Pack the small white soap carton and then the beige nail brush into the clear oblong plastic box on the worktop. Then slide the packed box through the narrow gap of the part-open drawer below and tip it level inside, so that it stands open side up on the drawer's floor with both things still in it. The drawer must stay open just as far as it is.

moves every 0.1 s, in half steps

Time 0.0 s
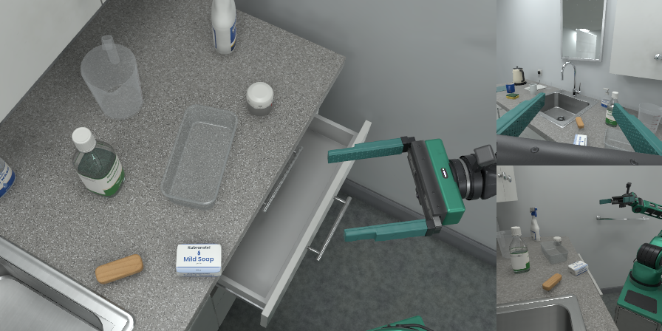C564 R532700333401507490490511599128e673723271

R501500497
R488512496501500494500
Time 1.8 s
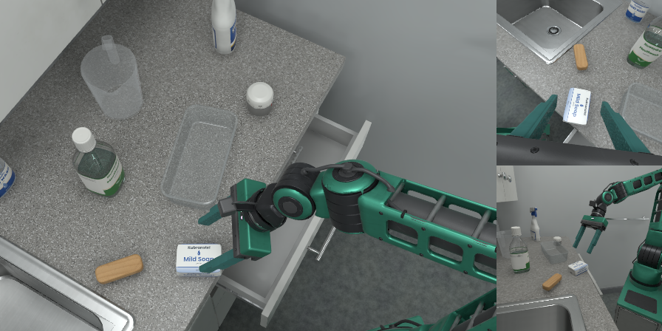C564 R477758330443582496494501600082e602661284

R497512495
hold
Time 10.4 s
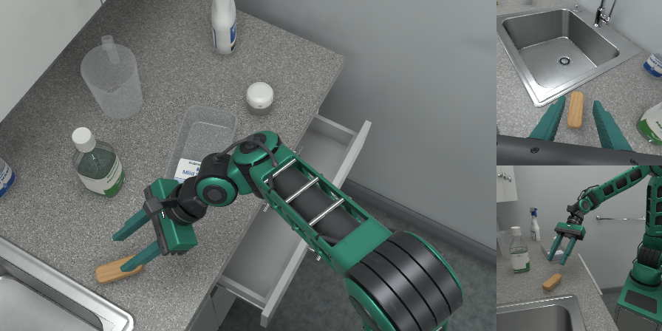C564 R438759327432570478468499595052e544658282

R488518484
R496506493
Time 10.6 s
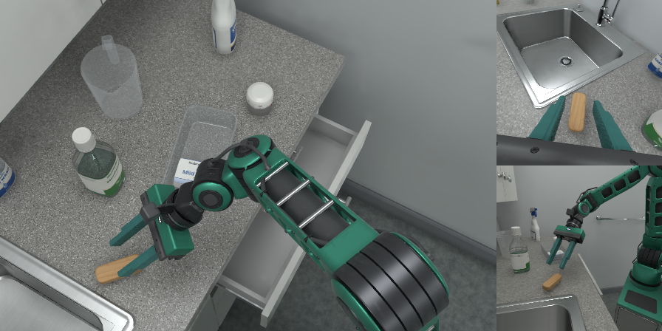C564 R436762326432570476466499594052e540659282

hold
hold
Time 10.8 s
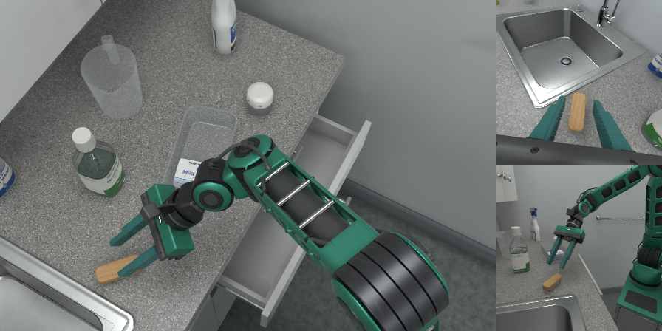C564 R436762326432569476466499594052e540659282

hold
hold
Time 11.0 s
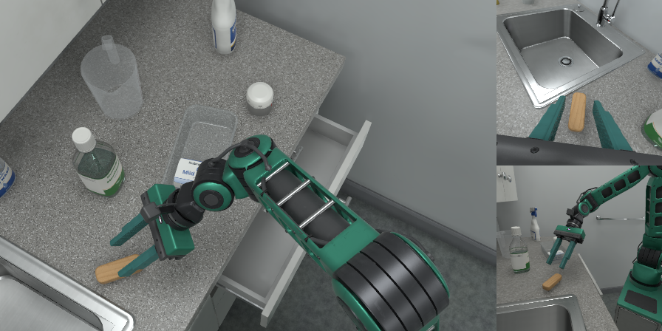C564 R436762326432569476466499594052e540659282

R501498497
hold
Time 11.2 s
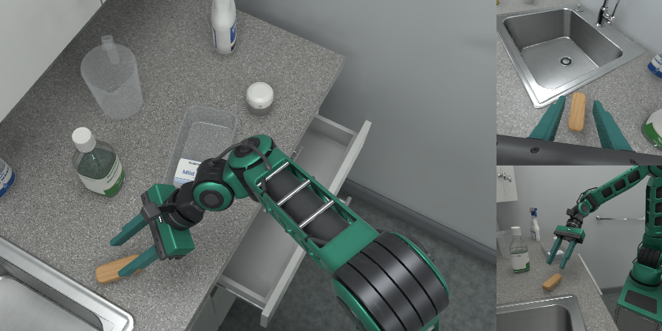C564 R436762326432569476466499594052e540659282

R501498497
hold
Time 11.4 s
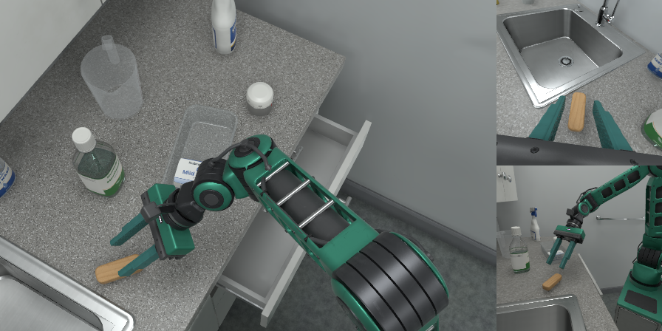C564 R436762326432569476466499594052e540659282

hold
R494516494e432522512
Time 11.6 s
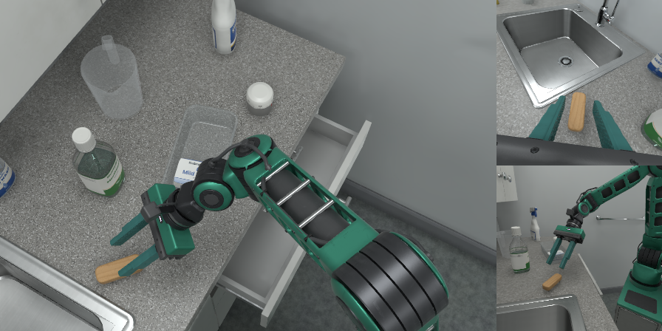C564 R436762326432569476466499594052e540659282

R487538494500498500500
R480552491
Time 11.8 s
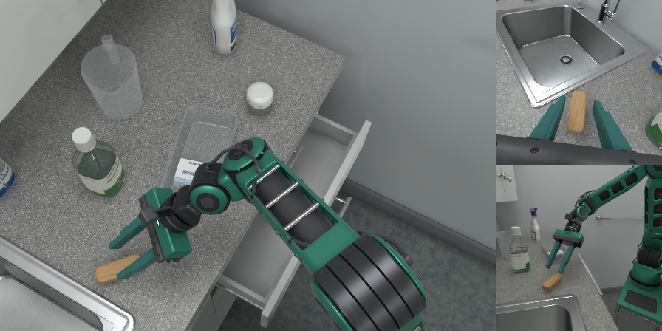C564 R435768326432570476465499594052e534661282

R483550492
R484548489
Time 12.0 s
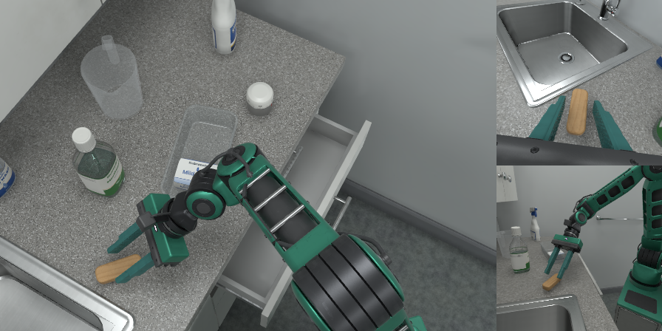C564 R433774325432570475465499594052e529663282

R486542492
R490534495
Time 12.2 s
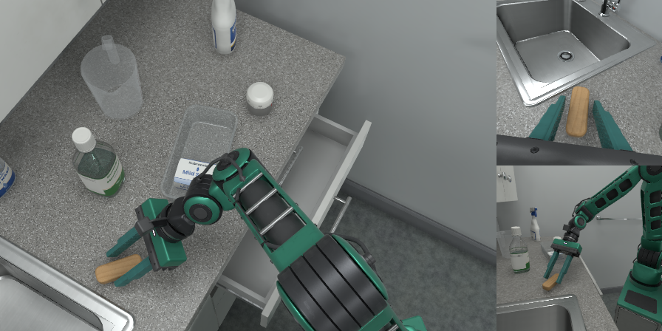C564 R431778324432570476465499594052e524665283

R491528494
R497512495
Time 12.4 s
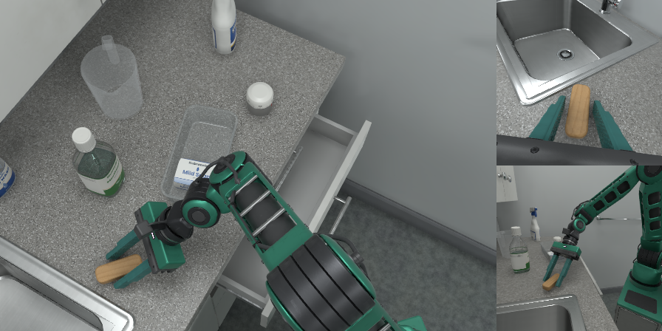C564 R430781324432570476465499594052e521666284

R500502496
hold
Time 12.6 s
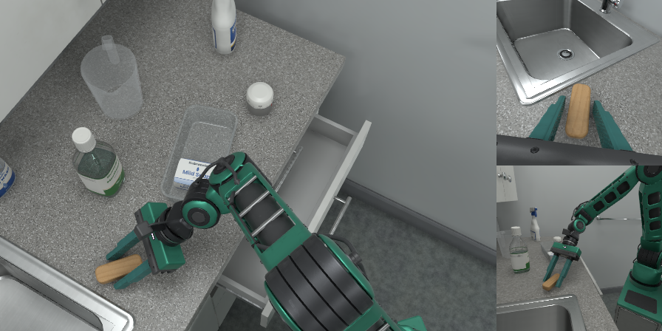C564 R430781324432569476465499594052e521666284

R500498496500500500478
hold
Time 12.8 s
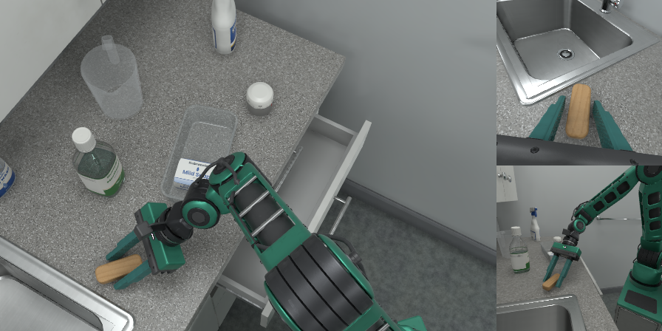C564 R430781324432569475465499594052e521666284

hold
hold
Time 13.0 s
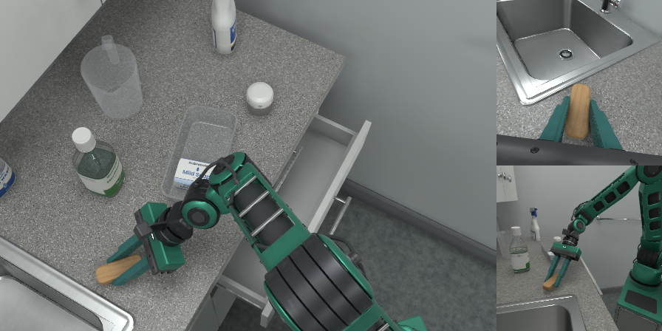C564 R430781324432569475465499594035e521666284

hold
hold
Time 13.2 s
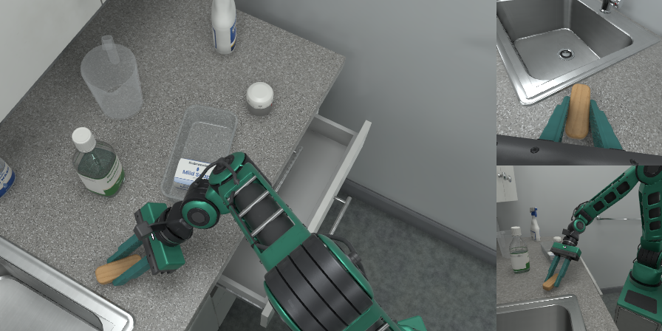C564 R430781324432569475465499594035e521666284

R501496497500500500493
R501496497500500500504
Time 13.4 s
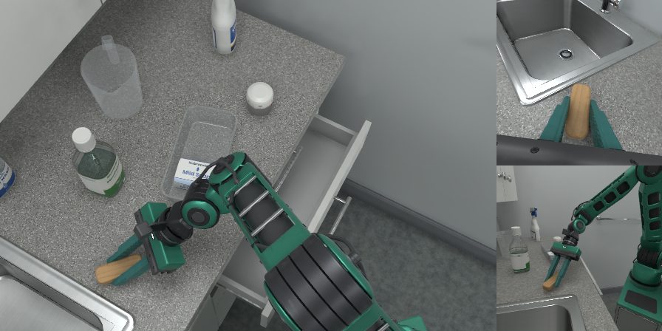C564 R430781324432569475465500594035e521666284

hold
hold
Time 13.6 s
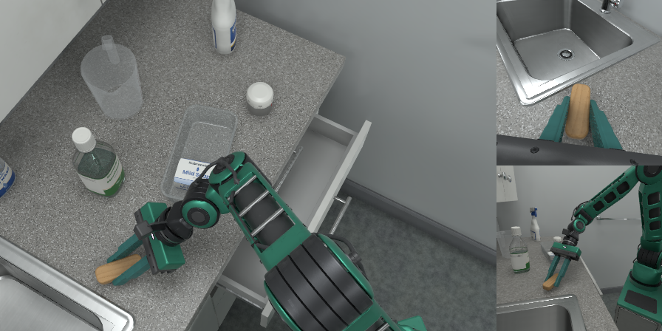C564 R430781324432569475465500594035e521666284

hold
hold
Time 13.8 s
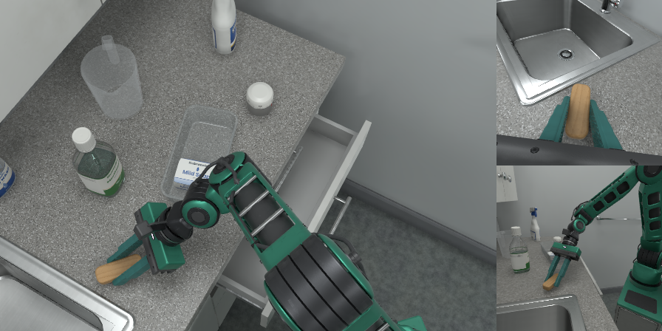C564 R430781324432569475465500594035e521666284

hold
R507472500e488506510
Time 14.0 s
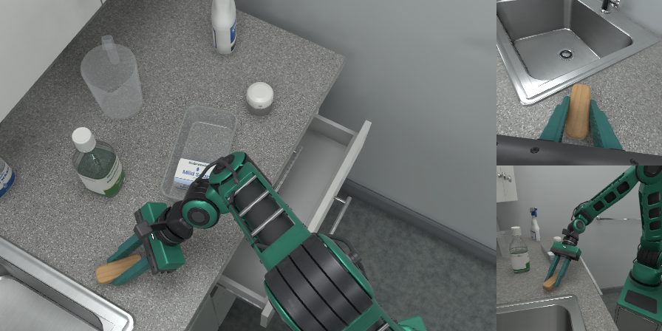C564 R431781324432569475465500594035e521666284

R518446505e511496507
R531422518503502501500e534486509
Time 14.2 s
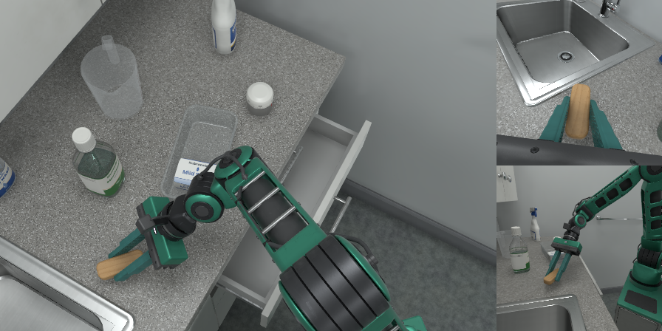C564 R433774325432569475466500594035e525664283

R537418536503504501500
R546426558500510500500
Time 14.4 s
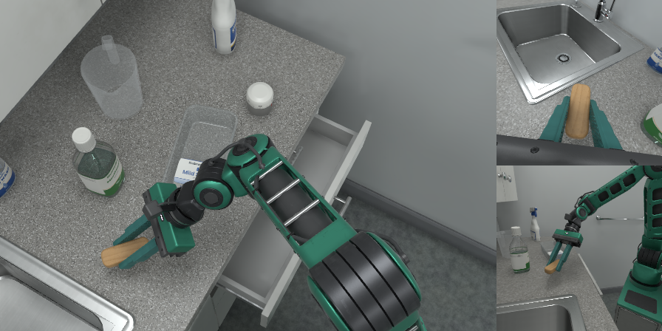C564 R437765330432569477467499595035e533661283

R549446578500516500500
R553460592500522500500
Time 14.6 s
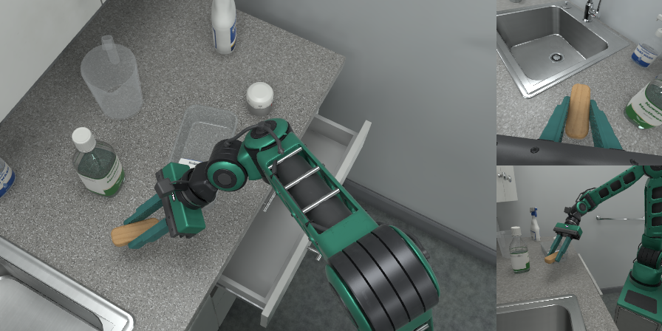C564 R441762337431569480472499596035e538660284

R553470594502524499500e480510529
R552476597502530499500e475510528
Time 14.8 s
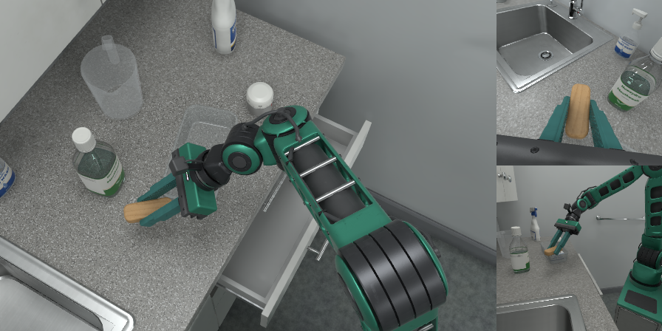C564 R448758350429570488483499599035e541659286

R552478597500532500500e474510526
R555484602501534502500e467512533
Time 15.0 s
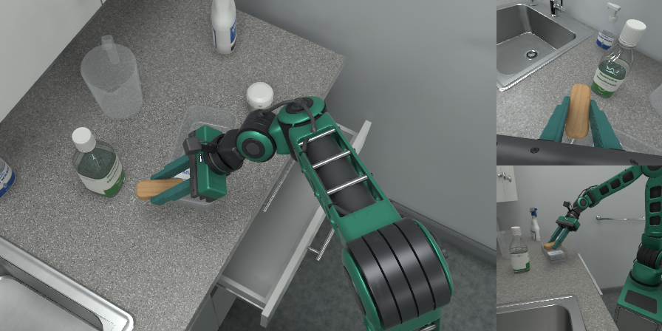C564 R454756361428569496495500600035e542659287

R554494601503530501500e452518540
R554502601502528499500e438524551
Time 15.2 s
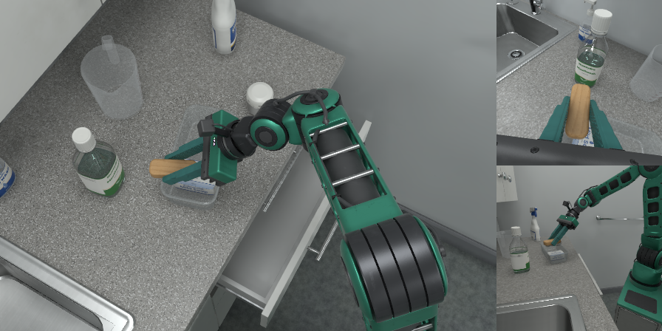C564 R459756372428569504505499600035e542659288

R553506599502524499500
R553510594502520499500
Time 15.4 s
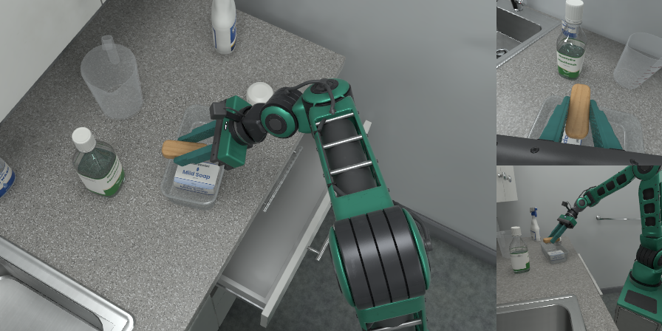C564 R465757383429570510514499599035e538661292

R547510582500516500500
R533508560500512500500
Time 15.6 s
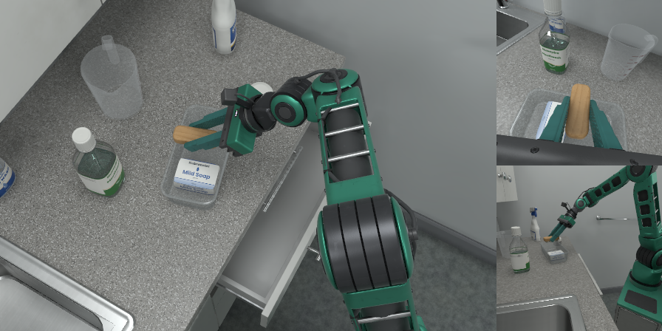C564 R469759392430570514519500598035e535663297

R524506542503508501500
R511500517503504501500
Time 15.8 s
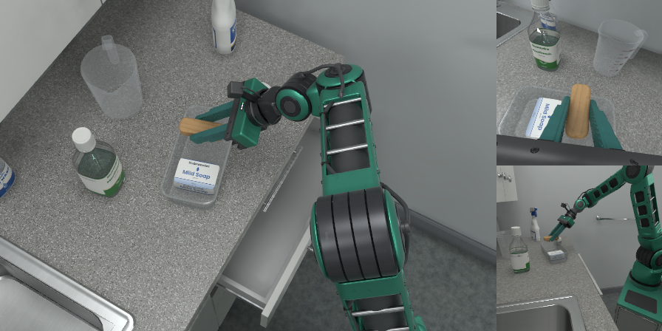C564 R471759395430569515521499598035e533664300

hold
hold
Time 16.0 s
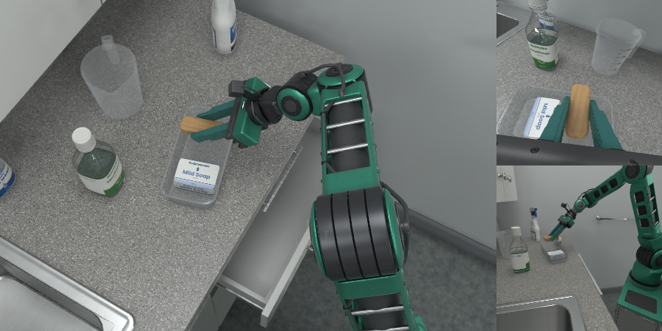C564 R472760396430569516522499598035e533664300

hold
hold
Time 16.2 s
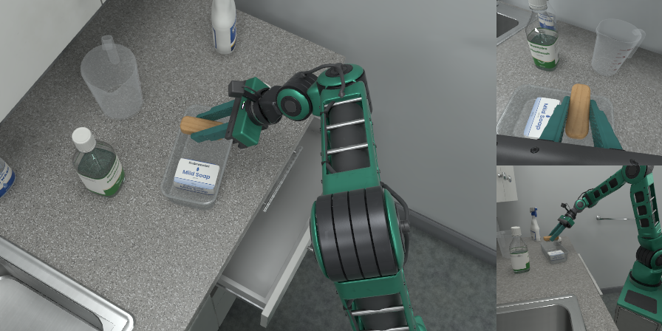C564 R472760396430569516522499598035e533664300

hold
hold
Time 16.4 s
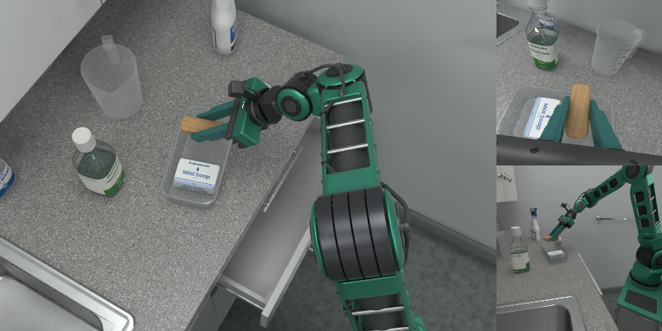C564 R472760396430569516522499598035e533664300

hold
R500518496e457526537
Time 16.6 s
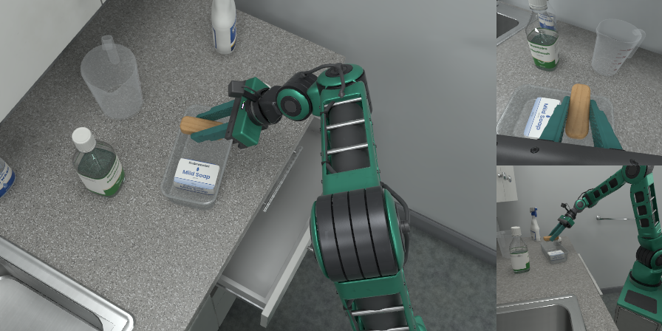C564 R472760396430569516522499598035e533664300

R500542496500502500500e446532541
R498558497500504500500e445536547
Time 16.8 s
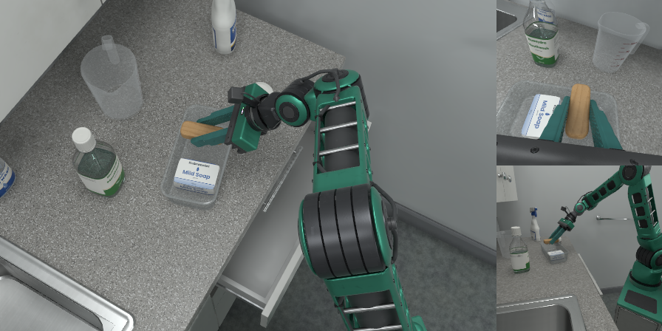C564 R471766396430569517522499597035e530666302

R501556497e448536549
R500552496e451536550
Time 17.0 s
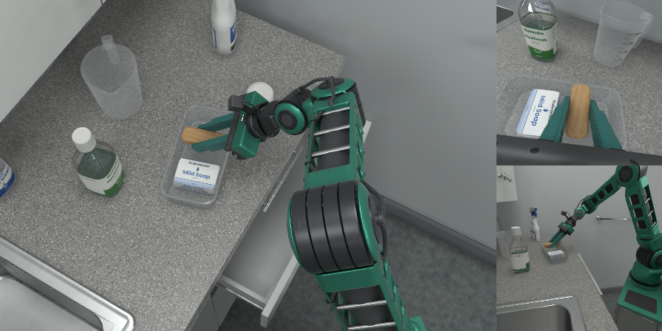C564 R471772395430569517523499597035e527667304

R501542494e456536547
R501534497
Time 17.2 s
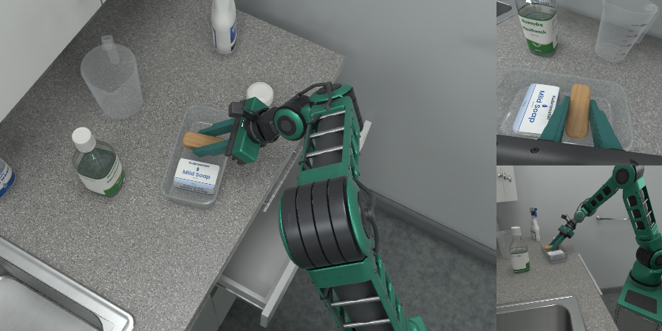C564 R471777395430569518523499597035e524669306

R501528497500500500510
R501514497
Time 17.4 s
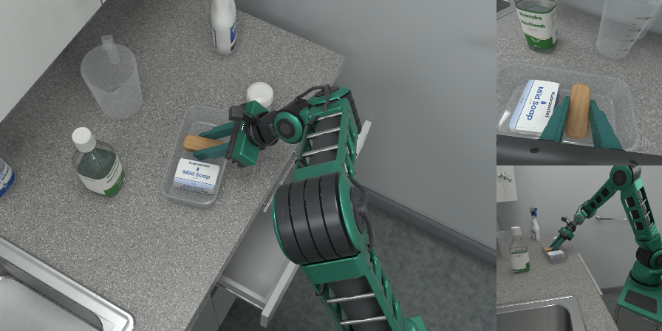C564 R471780395430569517523499597036e523671308

R501502497
hold
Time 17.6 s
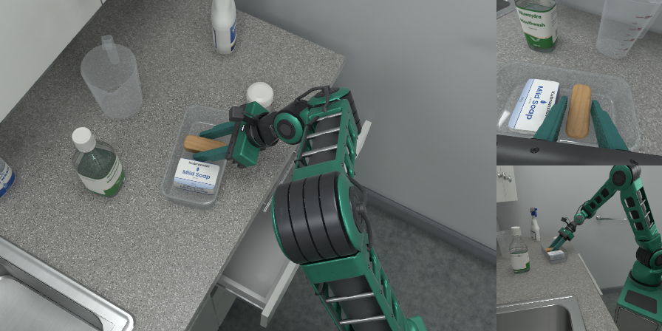C564 R471780395430569517523499597045e522671308

hold
hold
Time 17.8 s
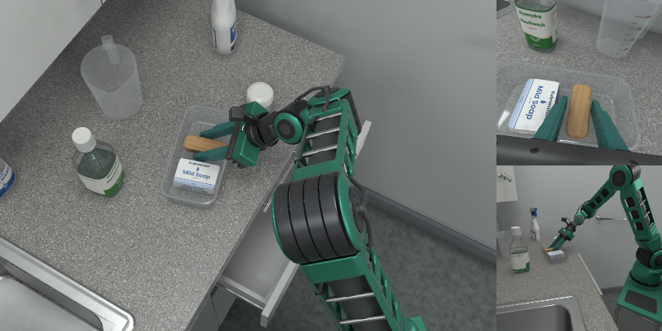C564 R471780395430569517523499597045e522671308

R501470497
R501442497
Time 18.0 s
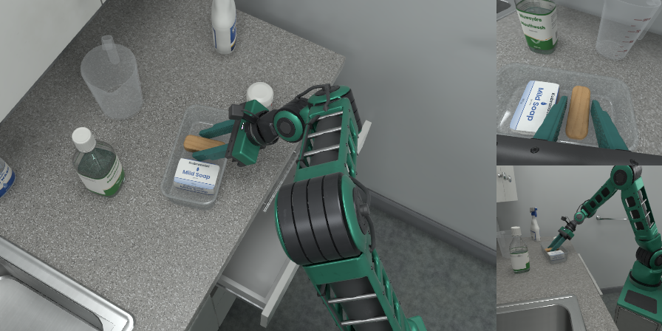C564 R471776395430569517523499597045e523670308

R503416501500500500500e515492498
R503412508497498502474e507502515
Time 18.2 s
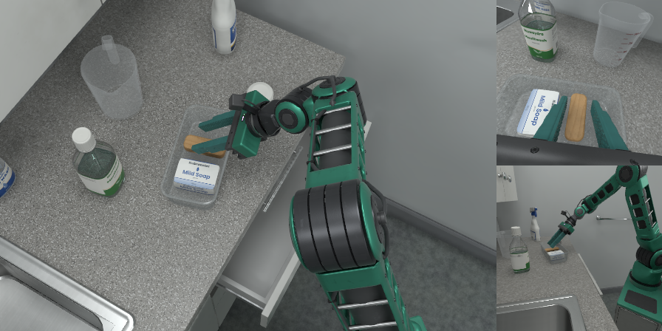C564 R472768396430569517523500597045e528667304

R509428525489496509500e488528567
R516456544481496515500e480552622
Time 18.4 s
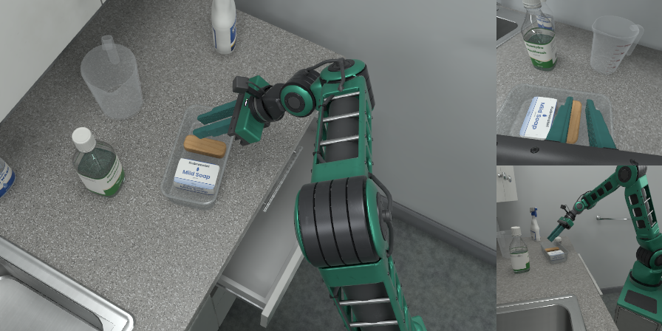C564 R473761399427567512522505597019e529667306

R524478556477496517500e497562644
R528486556479500516500e529552635
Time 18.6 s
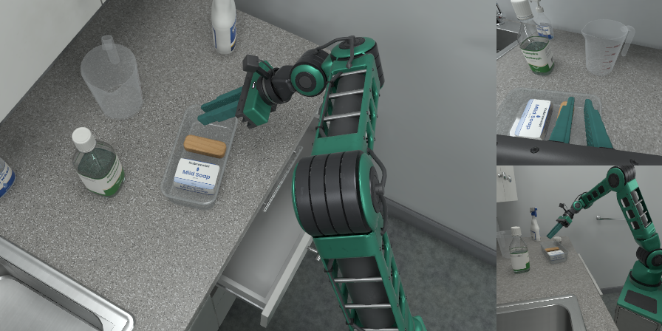C564 R475759406424564506520514597019e529671317

R528492558479504516500e554544622
R524492553481506512500e556540604
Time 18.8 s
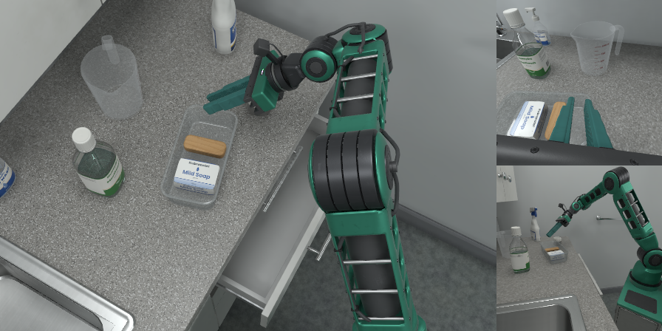C564 R477759410421562504521521596019e535674327

R521494548485506507500e547540589
R511496529490504504500e525534565
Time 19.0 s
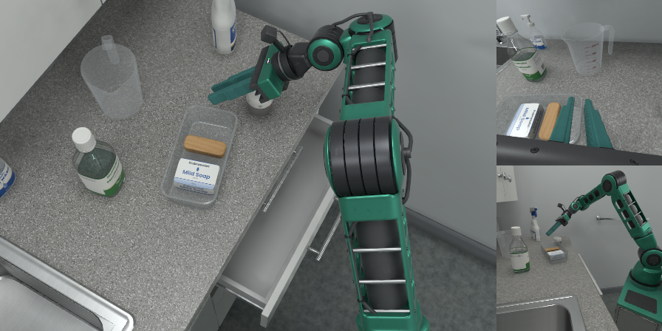C564 R480758417420560501522528593019e541676334

hold
hold
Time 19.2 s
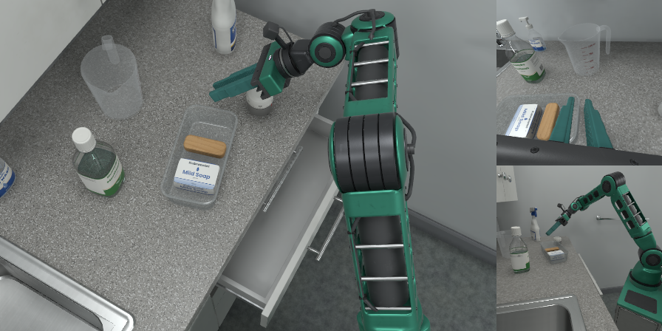C564 R480758417420559501523529593019e543677336

hold
R501498497
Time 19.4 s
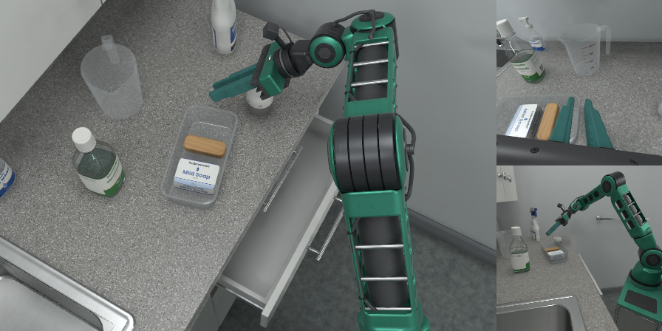C564 R480758417419559501523529593019e543677335

hold
R502498499
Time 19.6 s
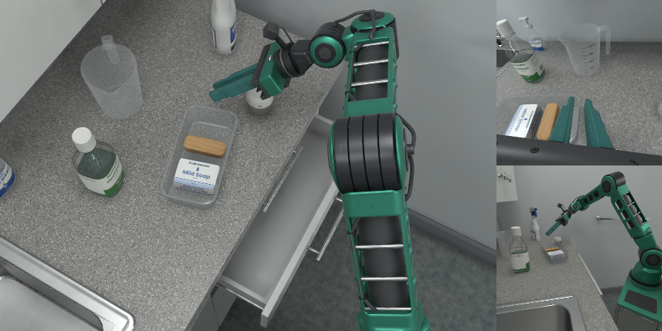C564 R480758417419559501523529593019e543677335

R502500499
hold
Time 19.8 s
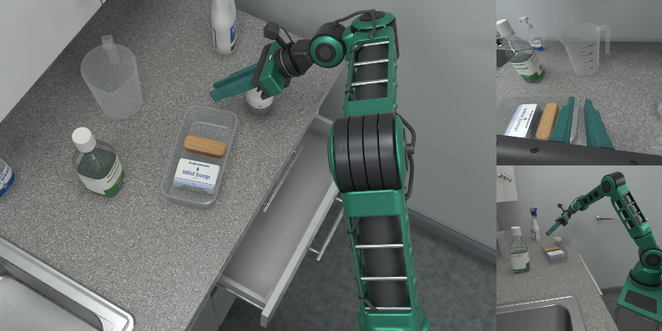C564 R480758418419559501523529593019e543677336

hold
hold
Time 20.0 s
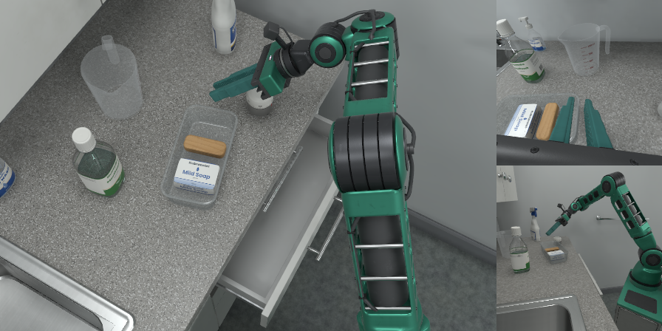C564 R480758418419559501523529593019e543677336

R490514492500498500500e498522530
R478530488e501522532
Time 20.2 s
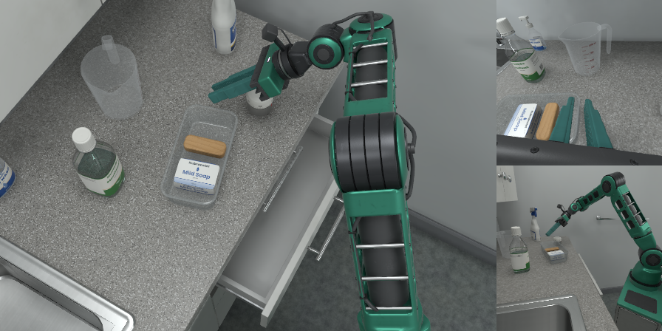C564 R479760417419559500522529593019e543677336

R477538486500498500500e504524536
R486538485500498500500e505522535
